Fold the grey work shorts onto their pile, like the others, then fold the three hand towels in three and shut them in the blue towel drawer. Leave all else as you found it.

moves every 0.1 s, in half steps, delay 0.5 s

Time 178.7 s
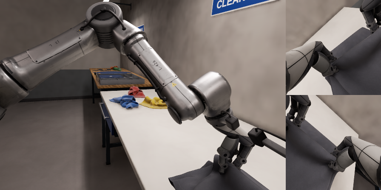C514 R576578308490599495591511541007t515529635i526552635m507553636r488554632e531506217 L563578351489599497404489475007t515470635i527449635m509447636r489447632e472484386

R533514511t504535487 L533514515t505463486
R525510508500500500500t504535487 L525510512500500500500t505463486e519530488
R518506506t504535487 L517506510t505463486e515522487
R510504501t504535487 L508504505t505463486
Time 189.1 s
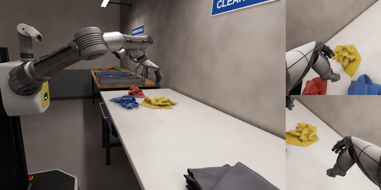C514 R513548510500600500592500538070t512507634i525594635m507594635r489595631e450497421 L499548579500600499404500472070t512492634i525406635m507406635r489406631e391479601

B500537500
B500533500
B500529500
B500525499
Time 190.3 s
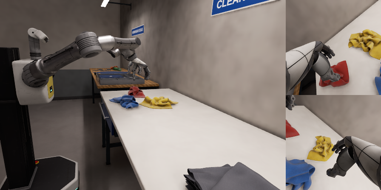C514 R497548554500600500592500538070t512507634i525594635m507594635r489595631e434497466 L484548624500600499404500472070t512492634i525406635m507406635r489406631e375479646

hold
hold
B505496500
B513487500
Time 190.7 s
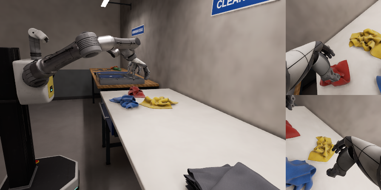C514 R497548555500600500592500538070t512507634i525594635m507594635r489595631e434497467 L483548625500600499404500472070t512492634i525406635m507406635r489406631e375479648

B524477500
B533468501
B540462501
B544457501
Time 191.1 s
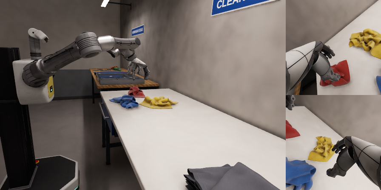C514 R497548555500600500592500538070t512507634i525594635m507594635r489595631e434497467 L483548625500600500404500472070t512492634i525406635m507406635r489406631e375479647

B545456500
B544457500
B540462500
B533468501
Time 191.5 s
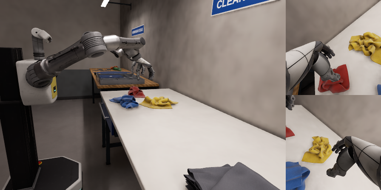C514 R508548551501600500592500538070t512507634i525594635m507594635r489595631e445497463 L494548620500600499404500472070t512492634i525406635m507406635r489406631e386479642

B524476501
B514486500
hold
hold
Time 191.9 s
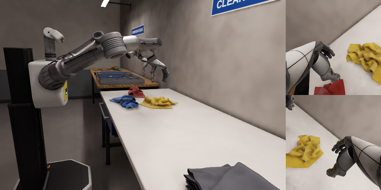C514 R532548540500600500592500538070t512507634i525594635m507594635r489595631e468497452 L518548609500600500404500472070t512492634i525406635m507406635r489406631e409479632

hold
hold
hold
hold
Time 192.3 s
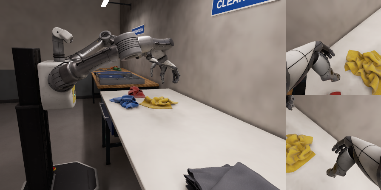C514 R546549534500600500592500538070t512507634i525594635m507594635r489595631e482497446 L532549603500600500404500472070t512492634i525406635m507406635r489406631e422479626

hold
hold
hold
hold
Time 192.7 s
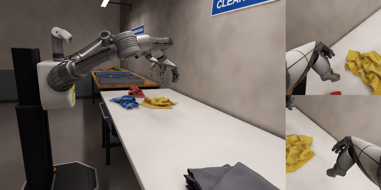C514 R545548534501600500592500538070t512507634i525594635m507594635r489595631e482497445 L531548603500600499404500472070t512492634i525406635m507406635r489406631e423479626

R500500502500504500500t500503500i500498500m500499500r500498500 L492500497t500498500i500503500m500501500r500502500
R501502506500508500500t501506500i500494500m500495500r500495500 L485502493500502500500t501495500i500506500m500505500r500505500
R505506512500516500500t501509500i500491500m500492500r500492500 L471506487500504500500t501492500i500509500m500508500r500508500
R509512517500524500500t502511500i500490500m500490500r500490500 L461512482500506500500t502490500i500510500m500510500r500510500
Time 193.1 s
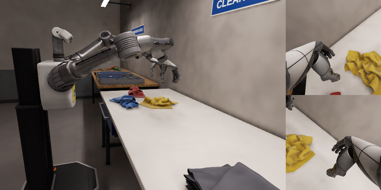C514 R545548534500600500592500538070t512507634i525594635m507594635r489595631e482497445 L531548603500600500404500472070t512492634i525406635m507406635r489406631e423479625

R512516523500532498500t502511500i500490500m500489500r500489500 L454518478500508500500t502489500i500511500m500511500r500511500
R514520525500536498500t502510500i500489500m500489500r500489500 L450522473500508500500t502490500i500511500m500511500r500511500
R511526529500538500500t501507500i500495500m500495500r500495500 L450526471500508500500t501492500i500504500m500505500r500505500e487494509
R512528527498538500500t500501500i500496500m500496500r500495500 L455530470500510500500t500498500i500504500m500505500r500504500e491496507
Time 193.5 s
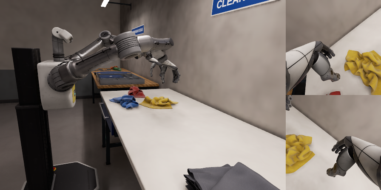C514 R546549534500600500593500536066t512510634i525591635m507592635r489592631e482497446 L530549602500600500404500472065t512490634i525409635m507408635r489408631e422479626

R512532527498538498500t500501500i500498500m500497500 L457532470500510500500t500498500e495502508
R511532529500538498500t500499500i500499500m500499500 L459532468500508502500t500496499i500503499m500502499
R509536529500538500500t501510498i499495499m500498499 L461534470500508502500t500501500i500500501m500501500
R507536531500536500500t500501500i500499500m500499500 L464536471498510500500t500499500i500499500
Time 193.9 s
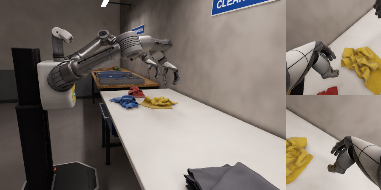C514 R548552538500600501599500515039t514523634i525578635m507579635r489579631e484496455 L522552598500600500403500477039t514477634i525423635m507421635r489422631e418477629

R507540531498536498500t500502500i500498500 L467540469498510500500t500493499i499504500m500503500
R507542533498536498500t500507499i500495499m500496500 L469544467500510502500t500500501i500501500m499500500
R505546533500538500500t499498501i500501500m500501500 L473548465500510502500i500499500m500499500
R503550532500538500500t499497501m500501500 L475552466500510500500t499503501e524528502
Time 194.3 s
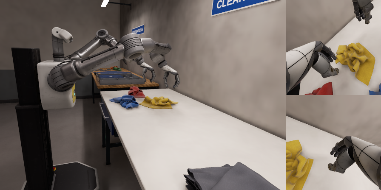C514 R551559544500600500599500487033t515526634i525574635m507574635r489574631e486497469 L513559591500600501401500484030t515473634i525427635m507426635r489425631e415476631

R501550530498534498500 L479550468498510500500t500501500i500499500
R499544528498528498500 L482544472498508500500
R500530518500520498500 L488530479500506500500
R499518510500512498500 L493518485500504500500
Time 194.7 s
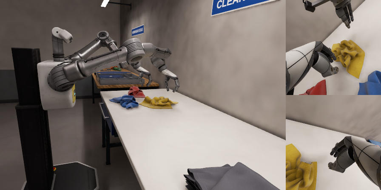C514 R553568551500600500592500461025t515531633i525571635m507573635r489574631e487502485 L506568585500600500400500490025t515469634i524429635m506428635r489426631e416479633

R498508502500506500500 L495506491
L496502498
hold
hold
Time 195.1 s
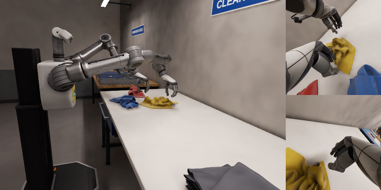C514 R554578557500600500580500440029t515528634i525573635m507574635r489574631e487511500 L502578578500600500400500497030t515472634i525426635m507426635r489426631e421485634

hold
L498498498
hold
L498498496
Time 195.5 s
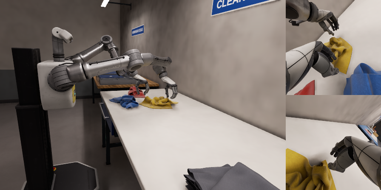C514 R555581559500600500576500435029t515528634i525573635m507574635r489574631e486514504 L501581576500600500400500499030t515472634i525426635m507426635r489426631e422487634

R498496496
hold
R498498498
hold
R496500498500498500500 L498500500
R496500496500494500500 L500502500
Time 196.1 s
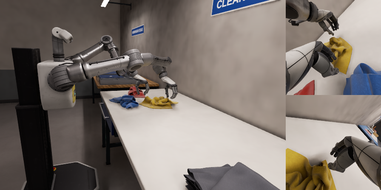C514 R555581559500600500576500435029t515528634i525573635m507574635r489574631e486514504 L501581576500600500400500499030t515472634i525426635m507426635r489426631e422487634

R499502494500488500500 L500508500
R499506492500482500500 L500514498
R497510490500474500500 L500520498
R497514490502470500500 L500522498
R497518490502468500500 L500524498
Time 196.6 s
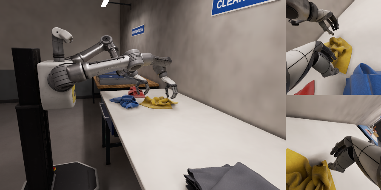C514 R555581559500600500576500435029t515528634i525573635m507574635r489574631e486514504 L501581576500600500400500499030t515472634i525426635m507426635r489426631e422487634

R497520492500466500500 L502524498e516520497
R497520494500466500500 L500526500e516522497
R496520496502466500500 L498524500e514522501
R498522496502470500500 L498524500e512522503
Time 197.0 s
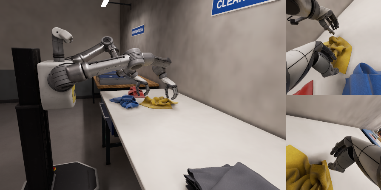C514 R555582558500600499584500446029t515528634i525573635m507574635r489574631e488513499 L502584576500600500400500499030t515472634i525426635m507426635r489426631e424489635

R496524496502474500500 L498524498
R496528498500482500500 L498524500
R496528500500490500500 L498524500
R496530502500494500500 L498522500
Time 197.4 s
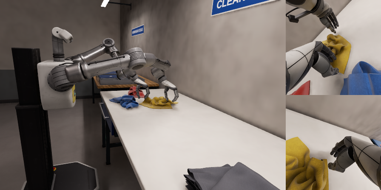C514 R554587556500600499595500468029t515528634i525573635m507574635r489574631e490512490 L502589576500600500400500499030t515472634i525426635m507426635r489426631e426493635

R496528502502494500500 L500518500
R496522502 L498514500
R498514500500498498500 L498508498
R498506500 L498504498
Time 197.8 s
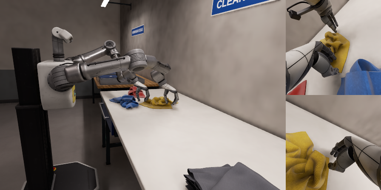C514 R554592556500600500599500486029t515528634i525573635m507574635r489574631e491514484 L502595576500600500400500499030t515472634i525426635m507426635r489426631e428497636

R498502500
R498502500 L498502500
hold
hold
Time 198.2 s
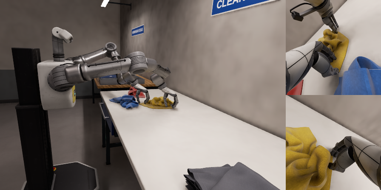C514 R554599556499600500600501490029t515528634i525573635m507574635r489574631e492518484 L503599576500600500400500499030t515472634i525426635m507426635r489426631e430501636

R496504500t500503500i500498500m500497500r500497500 L498504500t501496500i500503500m500503500r500503500
R496506500t501505500i500496500m500496500r500495500 L500506500t501494500i500504500m500504500r500504500
R496506500m500496500r500495500 L500508500i500504500m500504500r500504500
R498508500500500500500t501504500i500496500m500496500r500495500 Lt501495500i500505500m500504500r500504500
R498508500t501504500i500496500m500496500r500495500 L498508500t501496500i500505500m500504500r500504500
R498508500i500496500m500496500r500495500 L500508500t501496500i500505500m500504500r500505500
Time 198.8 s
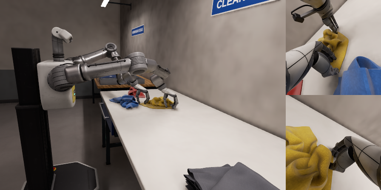C514 R554599556500600500600500491029t515528634i525573635m507574635r489574631e492518484 L503599576500600500400500499030t515472634i525427635m507426635r489426631e430502636

R498508500t501504500i500496500m500496500r500495500 Lt501496500i500505500m500504501r500505500
R498508500t501505500i500496500m500496500r500495500 Lt501495500i500505500m500504501r500505500
R496508500i500496500m500496500r500495500 L500508500t501495500i500505500m500504500r500505500
Rt501505500i500495500m500496500r500495500 Lt501495500i500505500m500505500r500505500
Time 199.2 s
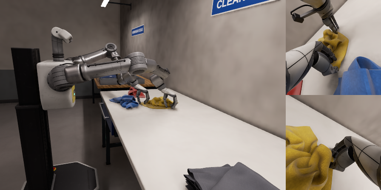C514 R553599556500600500600500491022t515531634i525569635m507569635r489568631e492518484 L503599576501600500400501499020t516467634i525431635m507431635r489430631e430502636

Rt501505500i500495500m500495500r500495500 Lt501495500i500506500m500505500r500505500
R498508498t501506500i500495500m500495500r500495500 L498508502t501494500i500506500r500505500
Rt500501500i500494500m500495500r500495500 Lt501493499i500507499m500505500r500505500
Ri500494500m500494500r500496500 L498510502t501497499i499502499m500505500r500506500
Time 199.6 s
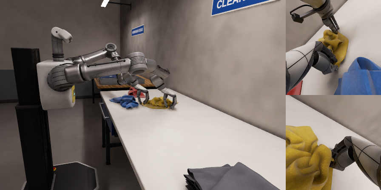C514 R553599556500600500600500491014t516534634i525564635m507564635r489562631e492518484 L503599576501600500400501499009t516462634i525437636m507436635r489436631e430502636

R498510500t500500499i499493498m500494499 Lm500506500r500505500
Rt501504499i499496499m500498499 Lt502487496i498508497m500502498
Rt502516496i498493497m499496497 Lt503476492i497514495m499504497
Rt503527491i497488495m499493496 Lt504466486i496520492m499507495
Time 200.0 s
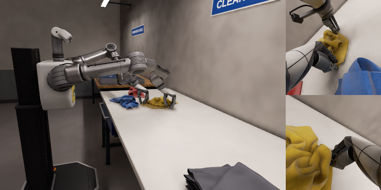C514 R553599556500600500600500491007t516537635i525559636m507559636r489555632e492518484 L504599576501600500400501499003t517460636i525441637m507441636r489442632e431502636

Rt504534486i495483492m499490495 Lt505464484i495521491m499508496
Rt504532486i495482492 Lt505465484
Rt504531486 Lt504465484
Rt504532487 Lt504466484
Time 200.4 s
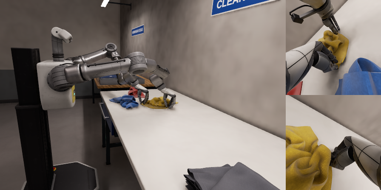C514 R553599557500600500600500491003t516535635i525553635m507555636r489551632e492518484 L504599576501600500400501499002t517460636i525442636m507443636r489448632e431502636

R500508498t504532487m499489495 Lt504466485
Rt504532487 L498508500t504466485
R500502498500502500500t504531486i494481491 L498502500t504466485
R500496496t504531486 L496496500500502502500t504466485
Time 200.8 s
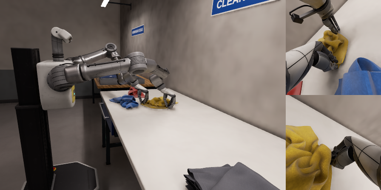C514 R552599557500600500600500491000t517539634i529554636m506556636r489551632e492518484 L504599576501600500400501499000t517458635i527443637m506444634r489448632e431502636

R500480496500506500500t504531486i494480491m500489494 L494480499500504500500t504466484
R499462494500508500500t504531486 L494462497500506500500t504467484e486468497
R497446492500510498500t504531486 L492448495500506500500t504467484e485456489
R495442486500512498500t504531486 L492444495502506500500t504467484
R495444484500516500500t504531486 L496442496500508500500t504467484
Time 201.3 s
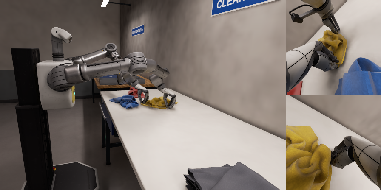C514 R552599557500600500600500490000t517540635i526556636m506556636r489551632e492518484 L504599576500600500400500499000t517457635i528443636m506444635r489448632e431502636

R495446484498518500500t504531486m500489494 L498446496500512500500t504467484
R496448480498520500500t504531486 L501448494500512500500t504467484
R492448475500522500500t504531486 L501448494500512500500t504467484e484460482
R489448469500522500500t504532486 L501448492500512500500t504467484
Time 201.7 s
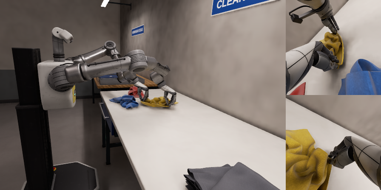C514 R553593555500600500599500485000t517540634i527556636m506555636r489551632e491514483 L503593576500600500400500502000t517457635i529444636m506444635r489448632e428496636

R487450467500522500500t504532486 L501450490500512500500t504467484
R487456469500520502500t504532486 L501456490500512500500t504467484
R489464471498518502500t504531486e492480497 L501464492502510500500t504467484
R490474479498512500500t504531486e494484499 L501474494502506500500t504467484
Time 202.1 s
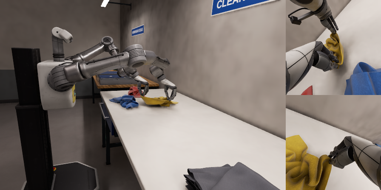C514 R552582552501600500596500473000t517541634i527555636m508555636r489551632e490508482 L503582575500600500400500509000t517457635i529443636m506444635r489448632e423488634

R493484485500508500500t504531486e496492502 L498484496500504500500t504467484
R497492492t504531486e500500504 L498492498t504467484m500508496
Rt504531486e501504506 Lt504467484
Rt504531486 Lt504467484
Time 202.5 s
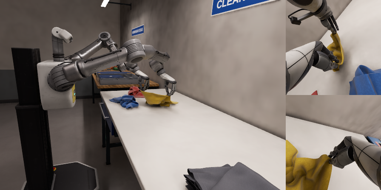C514 R550572545500600501591500458000t517541634i527555636m508555636r489551632e488502479 L503572573500600500402500518000t517457635i529444636m506444635r489448632e419480631

Rt504531486 Lt504467484
Rt504531486 Lt504467484
Rt504531486 Lt504467484
R496498500t504531486 Lt504467484
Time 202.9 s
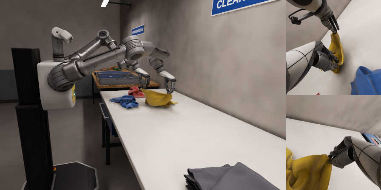C514 R549568542500600500588500452000t517541634i527555636m508555636r489551632e487498478 L504568572500600500402500522000t517457635i529444636m506444635r489448632e417477629

R496498502t504531486 L496500502t504467484
Rt504531486 Lt504467484
Rt504531486 Lt504467484
Rt504531486 Lt504467484
Rt504531486 Lt504467484
R498496498t504531486 L498496500t504467484
R498486500t504531486e504496504 L498486500t504467484e505488494
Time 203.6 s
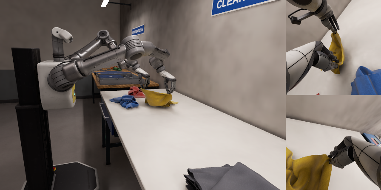C514 R549568542500600500588500452000t517541634i527555636m508555636r489551632e487498478 L504568572500600500402500522000t517457635i529444636m506444635r489448632e417477630

R498474500t504531486e503482506 L498472500t504467484e505474494
R496460500t504531486e503470506 L498460498t504467484e506464497
R496452498t504531486e501464506 L496452500t504467484e504458496
R498444498t504531486e501458506 L498444500t504467484e501452494
R498448498t504531486e501462506 L498450500t504467484e502456496
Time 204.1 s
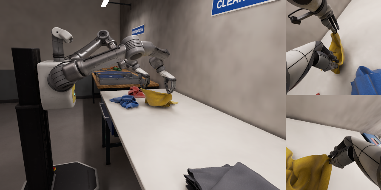C514 R549568542500600500588500452000t517541634i527555636m508555636r489551632e486498478 L504568573500600500402500522000t517457635i529444636m506444635r489448632e417477630

R498454500t504531486e501464506 L498456500t504467484e504460496
R498458500t504531486e503466506 L498458500t504467484e504462498
R498456500t504531486e501464506 L498456500t504467484e504460498
R496458500t504531486e503464506 L496458500t504467484e506462499
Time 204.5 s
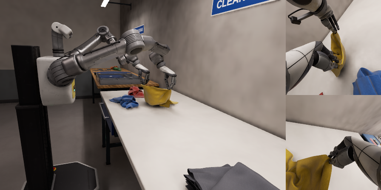C514 R549559542500600500588500452000t517541634i527555636m508555636r489551632e486491478 L504559573500600500402500522000t517457635i529444636m506444635r489448632e417469629

R496458498t504531486e503464506 L496458498t504467484e506462499
R498454500t504531486e501462506 L498454500t504467484e504460498
R498454500t504531486e501464506 L498454500t504467484e504460496
R496458500t504531486e503466506 L498458500t504467484e506462499
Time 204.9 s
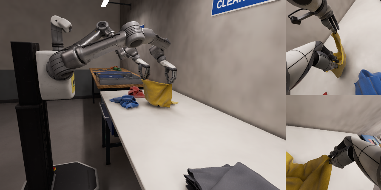C514 R549550542500600500588500452000t517541634i527555636m508555636r489551632e486482478 L504550573500600500402500522000t517457635i529444636m506444635r489448632e416460629

R496456498t504531486e503464506 L496458500t504467484e506462499
R498456498t504531486e503464506 L496458500t504467484e506462499
R498458500t504531486e503466508 L496458500t504467484e506462499
R498464500t504531486e505468509 L498466498t504467484e510468499
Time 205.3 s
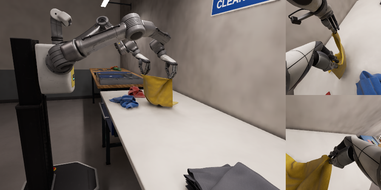C514 R549541542500600500588500452000t517541634i527555636m508555636r489551632e486473478 L504541573500600500402500521000t517456635i529444636m506444635r489448632e416451629

R498476500t504531486e505478509 L498478498t504467484e512478501
Rt504531486 L498490500t504467484
Rt504531486 Lt504467484
Rt504531486 Lt504467484
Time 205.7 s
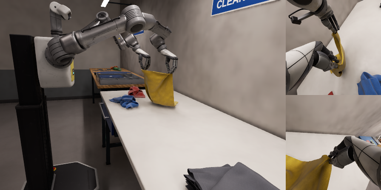C514 R549532542500600500588500452000t517541634i527555636m508555636r489551632e486464478 L504532573500600500402500522000t517456635i529444636m506444635r489448632e416442629

Rt504531486 Lt504467484
Rt504531486 Lt504467484
Rt504531486 Lt504467484
Rt504531486 Lt504467484
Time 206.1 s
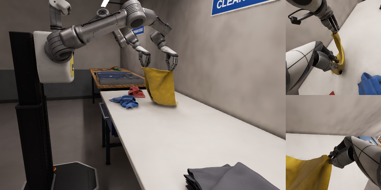C514 R549529542500600500588500452000t517541634i527555636m508555636r489551632e487458478 L504529573500600500402500522000t517456635i529444636m506444635r489448632e418437629

Rt504531486 Lt504467484
R496496498t504531486 L498496500t504467484
R497488494t504531486 L502490502500502498500t504467484
R497478490500502498500t504531486 L506480505502506498500t504467484
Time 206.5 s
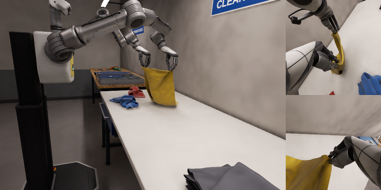C514 R549528542500600500588500452000t517541634i527555636m508555636r489551632e487459478 L504528573500600500402500522000t517456635i529444636m506444635r489448632e417437629

R496462482500504496500t504531486 L513464509502510496500t504467484
R496448476503506494500t504531486 L523448512503512494500t504467484
R497434470503508492500t504531486 L529436517505516492500t504467484
R497428470503508490500t504531486 L531428517505518490500t504467484
R499426470503508490500t504531486 L533424517505518490500t504467484
R498426474503508492500t504531486 L533424517505518490500t504467484e499504506
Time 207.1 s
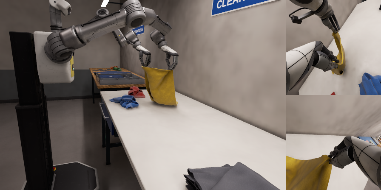C514 R549527541501600500588500452000t517541634i527555636m508555636r489551632e486457477 L505527573501600500403501523000t517456635i529444636m506444635r489448632e417436629

R500424478503510492500t504531486 L533426517505520490500t504467484e505514512
R502422480503508490500t504531486 L533424517505518490500t504467484e511520515
R502424482503504490500t504531486 L531424515505514492500t504467484e513518509
R501424484503502492500t504531486 L529424513505510492500t504467485e518516502
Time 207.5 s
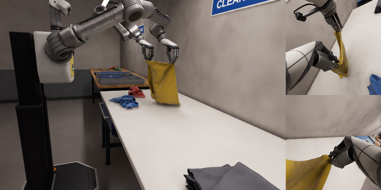C514 R549514536506600502585496448000t517541634i528555636m508555636r489551632e483451471 L511515577506600503406505534000t517456635i529443636m506444635r489448632e413431627

R503422484503500492500t504531486 L529422509505508492500t504467485e519512494
R505422486503500492500t504531486 L529422511507508493500t504468485e521512490
R505420488503500492500t504531486 L529422511507508493500t504468485e523512486
R505424490503502492500t504531486 L527424512505508492500t504468485e524510484
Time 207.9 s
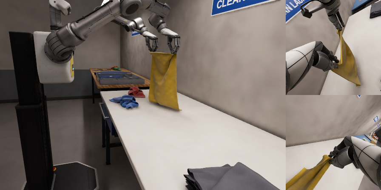C514 R550499531513599504581492442000t517541634i528556636m508555636r489551632e479444467 L519499580513599504412509546000t517456635i529443636m506444635r489448632e412432629

R507430493501502492500t504531486 L525430510505508492500t504468485e524508482
R505440494501500492500t504531486 L519440510505506492500t504468485e524508482
R502458496t504531486 L513458509503504494500t504468485e520508484
R502474496500500496500t504531486 L505476507t504468485
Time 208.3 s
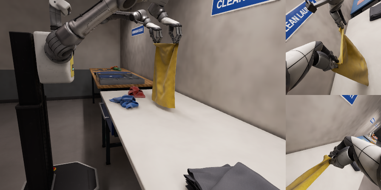C514 R552483528518598507581489442000t517541634i528556636m508555636r489551632e475439465 L526483583518598507416512553000t517456635i529443637m506444635r489448632e415434629

Rt504531486 L500488502t504468485
Rt504531486 L498496502t504468485
Rt504531486 L496498504502500500500t504468485
Rt504531486 Lt504468485
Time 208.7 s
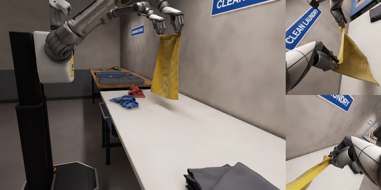C514 R553468527523597508580486441000t517541634i528556636m508555636r489551632e472435465 L532469585523597508419514557000t517456635i529442637m506444635r489448632e418435626

Rt504531486 Lt504468485
Rt504531486 Lt504468485
Rt504531486 Lt504468485
Rt504531486 Lt504468485
